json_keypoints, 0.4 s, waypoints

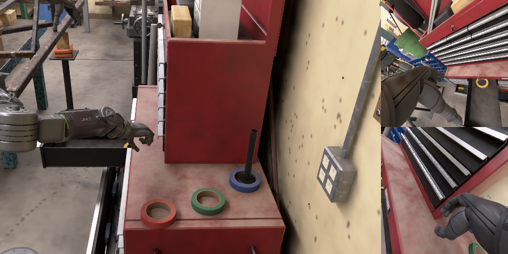R 392 -462 252, 28 -5 -96, 95 -16 28, 29, tips 12 19 104, 20 60 105, 6 60 105, -8 33 55, -18 33 50. L 404 -72 567, 0 0 -100, -100 0 0, 81, tips 13 10 103, 18 -89 104, 3 -90 105, -11 -90 102, -24 -88 86. Camera -353 -1263 955, 68 54 -50, 65 -76 5
{"right": {"points": [358.9, -456.7, 367.7, 368.8, -458.3, 245.7, 415.1, -466.4, 259.3], "thumb": [12.3, 18.6, 104.1], "index": [19.8, 60.2, 105.4], "middle": [5.6, 60.2, 105.0], "ring": [-8.2, 33.3, 55.1], "little": [-17.6, 33.3, 50.0]}, "left": {"points": [404.7, -72.0, 687.2, 354.2, -72.1, 567.3, 454.8, -71.9, 567.1], "thumb": [12.6, 10.3, 103.3], "index": [17.7, -89.0, 104.3], "middle": [3.3, -89.5, 105.2], "ring": [-10.5, -90.1, 102.1], "little": [-23.6, -87.9, 85.7]}}

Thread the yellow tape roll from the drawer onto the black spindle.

{"right": {"points": [411.9, -356.5, 371.6, 428.4, -354.2, 250.3, 472.3, -368.3, 265.7], "thumb": [12.4, 18.4, 104.1], "middle": [5.4, 60.5, 104.8], "little": [-17.4, 33.3, 50.2]}, "left": {"points": [405.9, -73.3, 686.7, 355.3, -73.3, 566.8, 455.9, -73.1, 566.6]}}
